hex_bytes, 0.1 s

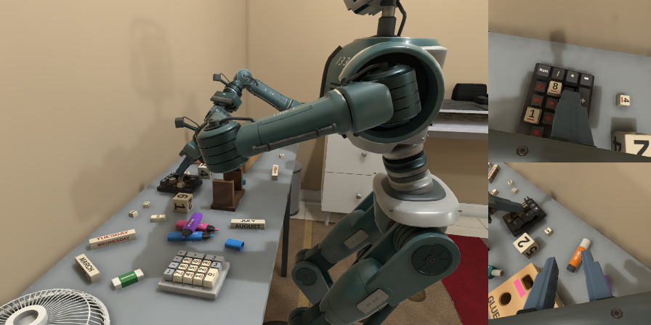R -120 276 1177, -55 64 -53, -69 0 72, 29. L -191 372 932, -59 79 18, 30 0 95, 0. Base. Camera 426, 0 35 94, 100 0 0

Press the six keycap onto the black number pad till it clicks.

800800800800800800BC77F880080A800800800FEE800800800
